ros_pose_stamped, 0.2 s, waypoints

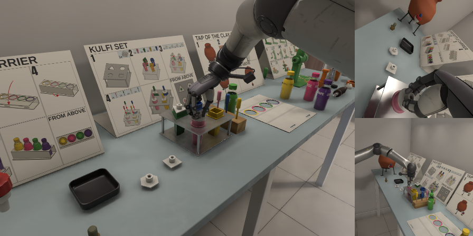R 357 -565 109, 1 1 -100, 94 35 2, 9, tips 11 28 104, 20 47 105, 5 51 105, -8 36 47. Base. Camera 389 27 399, 5 -89 -46, -100 -6 2
pose: {position: {x: 0.3570, y: -0.5649, z: 0.1090}, orientation: {x: 0.568, y: 0.823, z: 0.009, w: 0.000}}
gripper: {position: 0.0089}
thumb: {thumb_x: 0.0115, thumb_y: 0.0275, thumb_z: 0.1039}
index: {index_x: 0.0200, index_y: 0.0467, index_z: 0.1052}
middle: {middle_x: 0.0052, middle_y: 0.0513, middle_z: 0.1048}
ring: {ring_x: -0.0081, ring_y: 0.0357, ring_z: 0.0467}
base: {forward: 0.0000, left: 0.0000, turn_left: 0.000}

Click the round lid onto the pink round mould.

pose: {position: {x: 0.3565, y: -0.5646, z: 0.0965}, orientation: {x: 0.569, y: 0.822, z: 0.010, w: -0.001}}
gripper: {position: 0.0000}
thumb: {thumb_x: 0.0130, thumb_y: 0.0384, thumb_z: 0.1009}
index: {index_x: 0.0188, index_y: 0.0415, index_z: 0.1033}
middle: {middle_x: 0.0051, middle_y: 0.0469, middle_z: 0.1033}
ring: {ring_x: -0.0081, ring_y: 0.0357, ring_z: 0.0466}
